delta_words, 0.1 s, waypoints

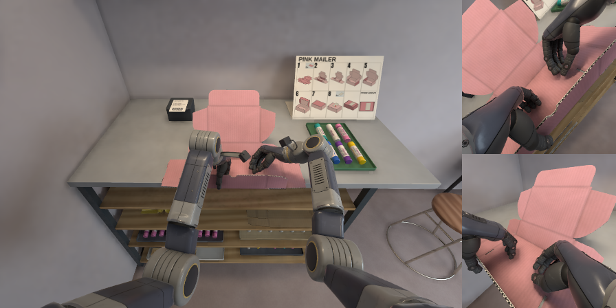R 85 548 528, -60 77 -20, -34 -2 94, 5, tips 15 37 125, 21 57 125, 4 57 125, -12 56 121, -28 60 109. L -29 556 490, -3 99 -14, -26 -14 -96, 64, tips 15 -5 125, 21 -84 125, 4 -85 125, -12 -83 122, -28 -84 109. Base. Head 0 42. Camera 1428, 0 67 74, 100 0 0

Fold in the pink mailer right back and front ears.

R right 1 down 11 near 1 tipnear 1 open 1t500500500i500500500m500499501r498512504l497499501 L left 1 down 10 near 2 tipnear 2 tipleft 1 close 21t500490500i500505500m500505500r500504500l500503500 B500500500 E500501
